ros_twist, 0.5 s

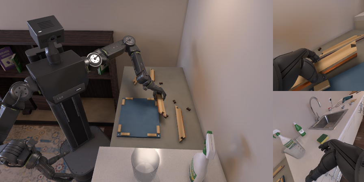R 544 -181 234, 16 88 -44, 92 -29 -25, 81, tips 13 -10 103, 18 89 104, 3 90 105, -11 90 102, -24 88 86. L 440 492 73, 29 -7 -95, -63 -76 -14, 37, tips 13 -15 104, 20 -65 105, 6 -64 105, -8 -36 47, -18 -35 43. Base. Camera 943 -173 881, -56 50 -66, 67 74 -1

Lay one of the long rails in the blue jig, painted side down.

right_twist: {linear: {x: 0.000, y: 0.000, z: 0.000}, angular: {x: 0.00, y: 0.00, z: 0.00}}
right_gripper: {position: 0.081}
right_thumb: {thumb_x: 0.000, thumb_y: 0.000, thumb_z: 0.000}
right_index: {index_x: 0.000, index_y: 0.000, index_z: 0.000}
right_middle: {middle_x: 0.000, middle_y: 0.000, middle_z: 0.000}
right_ring: {ring_x: 0.000, ring_y: 0.000, ring_z: 0.000}
right_little: {little_x: 0.000, little_y: 0.000, little_z: 0.000}
left_twist: {linear: {x: 0.047, y: -0.147, z: -0.049}, angular: {x: -0.02, y: 0.00, z: -0.08}}
left_gripper: {position: 0.022}
left_thumb: {thumb_x: 0.000, thumb_y: 0.000, thumb_z: 0.000}
left_index: {index_x: 0.000, index_y: 0.000, index_z: 0.000}
left_middle: {middle_x: 0.000, middle_y: 0.000, middle_z: 0.000}
left_ring: {ring_x: 0.000, ring_y: 0.000, ring_z: 0.000}
left_little: {little_x: 0.000, little_y: 0.000, little_z: 0.000}
cmd_vel: {linear: {x: 0.000, y: 0.000}, angular: {z: 0.000}}
